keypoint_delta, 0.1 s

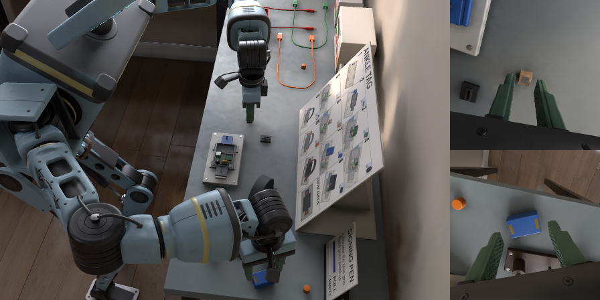R 79 998 551, 0 100 0, -95 0 -30, 58. L 66 1022 1060, 1 100 0, -1 0 100, 26. Base. Camera 1054, 0 74 67, 100 0 0

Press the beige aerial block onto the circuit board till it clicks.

R500500500 L500512500500500500500500500 B500500500
